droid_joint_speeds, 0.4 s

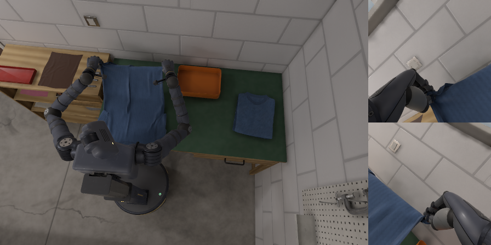R joints 46 30 -16 98 39 -62 6, 694 -224 1096, 53 17 -83, 79 26 56, 0, tips 14 44 123, 23 51 126, 3 48 126, -12 47 122, -27 49 110. L joints 64 42 -52 103 20 -65 52, 696 207 1097, 56 0 -83, -83 1 -56, 0, tips 17 -37 122, 22 -48 125, 4 -43 124, -13 -47 121, -28 -49 109. Torso joints 687. Base. Camera -191 -409 2361, 36 2 -93, 7 -100 0

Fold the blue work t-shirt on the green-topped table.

[-0.08, -0.08, -0.06, -0.25, -0.07, 0.24, -0.10, 1.00, 0.000, 0.000, 0.000, 0.000, 0.000, 0.000, 0.000, 0.000, 0.000, 0.000, 0.000, 0.000, 0.000, 0.000, 0.000, -0.11, -0.09, -0.10, -0.25, -0.18, 0.22, 0.08, 1.00, 0.000, 0.000, 0.000, 0.000, 0.000, 0.000, 0.000, 0.000, 0.000, 0.000, 0.000, 0.000, 0.000, 0.000, 0.000, 0.000, 0.000, 0.000, 0.000]
